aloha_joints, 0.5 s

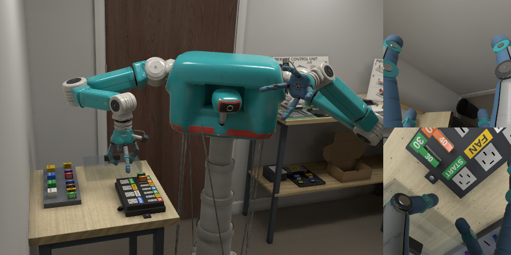R joints 35 71 -37 129 78 -96 122, 336 -325 98, -1 0 -100, 45 -89 0, 35, tips 0 -24 123, 87 0 115, 0 24 123, -90 0 114. L joints 40 58 -7 139 -131 59 -55, 461 188 420, 82 -57 -11, -57 -82 -5, 126, tips 0 73 123, 73 0 123, 0 -73 123, -73 0 123. Torso joints 491. Base. Camera 1643 71 705, -94 -11 -33, -14 99 5
[0.691, 1.005, -0.120, 2.433, -2.290, 1.038, -0.956, 1.00, 0.000, 0.073, 0.123, 0.073, 0.000, 0.123, 0.000, -0.073, 0.123, -0.073, 0.000, 0.123, 0.616, 1.240, -0.652, 2.254, 1.364, -1.677, 2.136, 0.27, 0.000, -0.024, 0.123, 0.087, 0.000, 0.115, 0.000, 0.024, 0.123, -0.090, 0.000, 0.114, 0.491, 0.000, 0.000, 0.000]

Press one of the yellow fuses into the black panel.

[0.691, 1.005, -0.120, 2.432, -2.291, 1.038, -0.956, 1.00, 0.000, 0.073, 0.123, 0.073, 0.000, 0.123, 0.000, -0.073, 0.123, -0.073, 0.000, 0.123, 0.265, 1.639, -0.464, 2.205, 1.506, -1.354, 1.793, 0.30, 0.000, -0.026, 0.123, 0.096, 0.000, 0.108, 0.000, 0.025, 0.123, -0.095, 0.000, 0.109, 0.491, 0.000, 0.000, 0.000]
